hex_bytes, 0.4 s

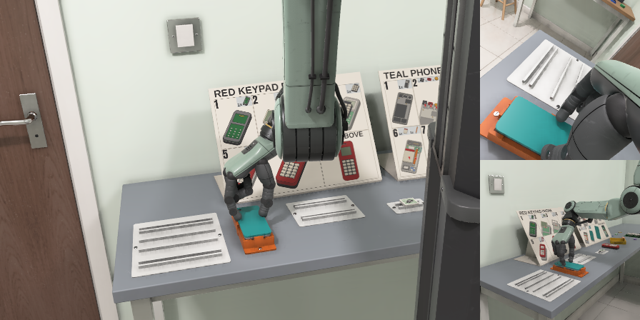R -11 503 959, 1 99 -14, -98 -1 -20, 23, tips 20 27 148, 20 83 149, 8 54 76, -14 52 68. Base. Camera 1350, -2 37 93, 100 6 0

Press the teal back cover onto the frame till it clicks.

8067FB78A800800800CD57F76DF8397E493284380080A8518007F284D800800800
